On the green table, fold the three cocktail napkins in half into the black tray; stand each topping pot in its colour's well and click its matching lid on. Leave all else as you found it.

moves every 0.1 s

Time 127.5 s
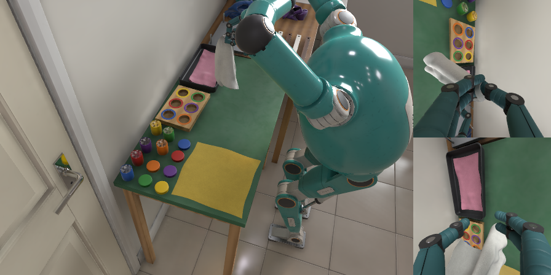C550 R537702543460591514586542470044t500469646i512530647m488531646e594644602 L522670509433570523434429523000t500501643i512497646m488495647e530616428

hold
hold
hold
hold
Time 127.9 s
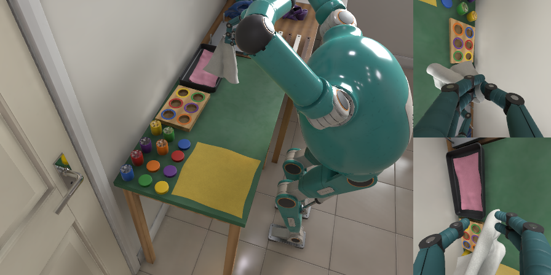C550 R537702543460591514586542470044t500469646i512530647m488530646e594644602 L522670509433570523434429523000t500501643i512497646m488495647e530616428

hold
Re497509503
Re493518504
Re490523503
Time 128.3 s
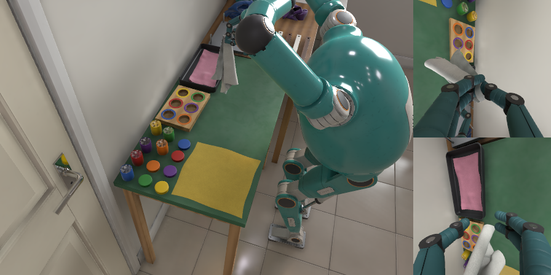C550 R537702543460591514586542470044t500469646i512530647m488530646e592648603 L522670509433570523434429523000t500501643i512497646m488495647e530616428

Re490524503
Re491522502
Re491523502
Re488524500
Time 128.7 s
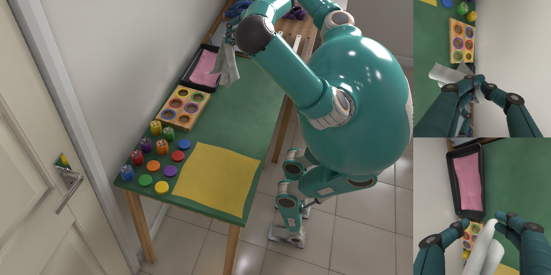C550 R537702543460591513586542470044t500469646i512530647m488530646e588658604 L522670509433570523434429523000t500501643i512497646m488495647e530616428

Re487526498
Re485530497
Re482543496
Re478553494
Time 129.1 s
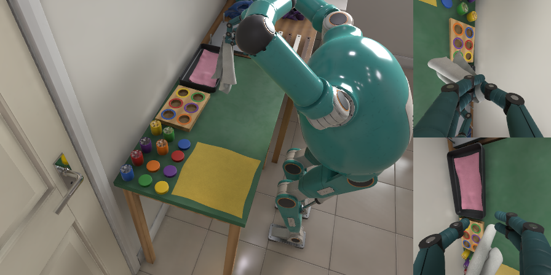C550 R537702543460591513586542471044t500469646i512530647m488530646e584667604 L522670509433570523434429523000t500501643i512497646m488495647e531616428

R502502505e492533498
R504500508e504512503
R506500510
R506500510
